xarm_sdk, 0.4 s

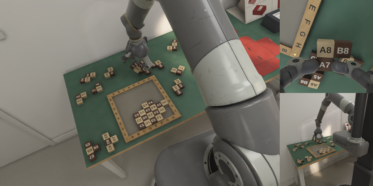R 682 49 69, 3 0 -100, 89 46 2, 21, tips 0 -26 158, 30 97 176, 0 19 160, -30 95 176. Base. Camera 43 188 775, 55 -9 -83, -33 -94 -12
arm.set_servo_cartesian([681.9, 49.1, 69.3, 178.7, 1.0, 117.3])
arm.set_gripper_position(119)
arm.move_thumb(0.0, -26.0, 158.3)
arm.move_index(30.3, 97.3, 175.7)
arm.move_middle(0.0, 18.6, 160.1)
arm.move_ring(-30.3, 95.0, 175.6)
base.move(0.0, 0.0, 0.0)

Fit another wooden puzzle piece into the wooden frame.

arm.set_servo_cartesian([626.0, 122.8, 71.1, 179.4, 1.0, 100.1])
arm.set_gripper_position(36)
arm.move_thumb(0.0, -18.0, 154.2)
arm.move_index(30.3, 96.8, 175.9)
arm.move_middle(0.0, 6.7, 154.3)
arm.move_ring(-30.3, 94.5, 175.8)
